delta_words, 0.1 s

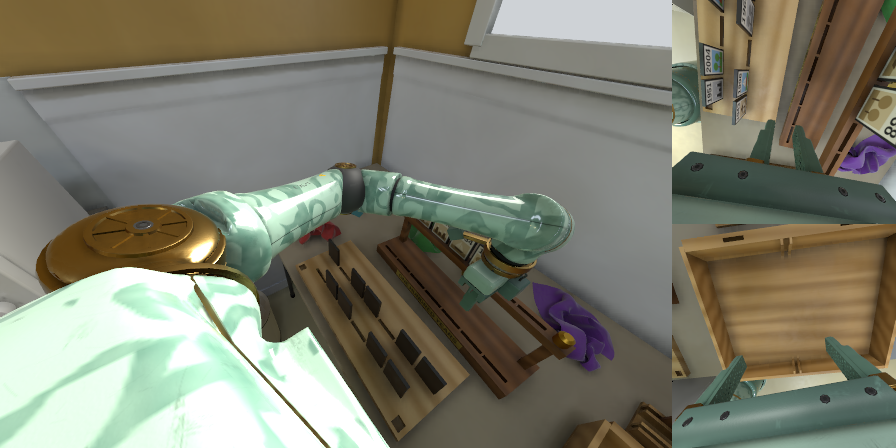R 450 425 -185, 1 100 0, 61 0 -79, 110. L 275 433 240, 0 100 0, 87 0 49, 26. Base. Camera 1407, 0 68 73, 100 0 0

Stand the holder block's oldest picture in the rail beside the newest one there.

R right 0 L left 26 down 36 near 35 tipnear 1 ccw 1 B500500500
